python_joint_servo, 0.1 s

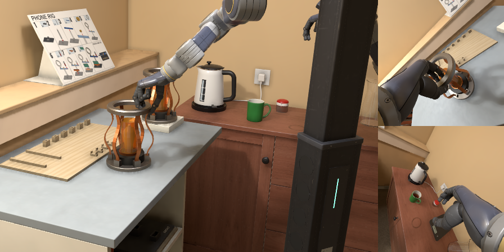R joints 89 46 -57 129 53 -91 9, 403 -338 381, 20 1 -98, 98 0 20, 46, tips 15 16 124, 23 77 125, 6 77 125, -10 41 66, -21 39 59. L joints -9 68 130 129 -1 -78 -100, 246 447 203, 6 12 -99, -70 -70 -13, 15, tips 17 -32 125, 24 -63 125, 2 -61 124, -10 -43 56, -22 -42 51. Torso joints 790. Base. Camera -1107 981 637, 84 -43 -32, -44 -90 4
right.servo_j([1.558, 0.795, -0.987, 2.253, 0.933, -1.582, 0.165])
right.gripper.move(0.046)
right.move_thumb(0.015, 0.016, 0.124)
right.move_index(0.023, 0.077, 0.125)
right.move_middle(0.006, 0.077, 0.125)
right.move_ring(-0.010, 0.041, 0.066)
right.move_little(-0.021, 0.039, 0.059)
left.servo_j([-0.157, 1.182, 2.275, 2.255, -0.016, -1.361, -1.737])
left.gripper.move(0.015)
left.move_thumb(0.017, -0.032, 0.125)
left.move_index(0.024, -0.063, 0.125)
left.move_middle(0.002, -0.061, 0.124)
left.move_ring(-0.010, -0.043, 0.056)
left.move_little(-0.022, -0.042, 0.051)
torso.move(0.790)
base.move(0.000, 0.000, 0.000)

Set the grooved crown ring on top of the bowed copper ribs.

left.servo_j([-0.163, 1.185, 2.278, 2.254, -0.011, -1.353, -1.738])
left.gripper.move(0.001)
left.move_thumb(0.016, -0.065, 0.110)
left.move_index(0.022, -0.050, 0.120)
left.move_middle(0.005, -0.043, 0.115)
left.move_ring(-0.011, -0.042, 0.056)
